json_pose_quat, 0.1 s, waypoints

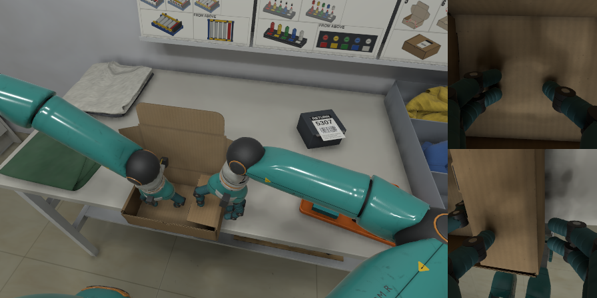R 428 -125 884, 1 27 -96, -2 -96 -27, 57, tips 0 -39 146, 12 35 146, -12 35 147. L 449 29 822, 20 4 -98, -2 -100 -4, 44, tips 0 31 146, 12 -30 147, -12 -30 147. Base. Camera 125 -212 1477, 64 14 -76, 20 -98 -1
{"right": {"position": [0.428, -0.125, 0.884], "rotation": [0.138, -0.990, 0.010, -0.005], "gripper": 0.057, "thumb": [0.000, -0.039, 0.146], "index": [0.012, 0.035, 0.146], "middle": [-0.012, 0.035, 0.147]}, "left": {"position": [0.449, 0.029, 0.822], "rotation": [0.020, -0.995, 0.011, -0.101], "gripper": 0.044, "thumb": [0.000, 0.031, 0.146], "index": [0.012, -0.030, 0.147], "middle": [-0.012, -0.030, 0.147]}, "base": [0.000, 0.000, 0.000]}

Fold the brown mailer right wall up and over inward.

{"right": {"position": [0.429, -0.126, 0.883], "rotation": [0.133, -0.991, 0.010, -0.005], "gripper": 0.056, "thumb": [0.000, -0.038, 0.146], "index": [0.012, 0.036, 0.147], "middle": [-0.012, 0.036, 0.147]}, "left": {"position": [0.449, 0.030, 0.811], "rotation": [0.025, -0.995, 0.013, -0.099], "gripper": 0.053, "thumb": [0.000, 0.039, 0.147], "middle": [-0.012, -0.031, 0.148]}, "base": [0.000, 0.001, 0.000]}
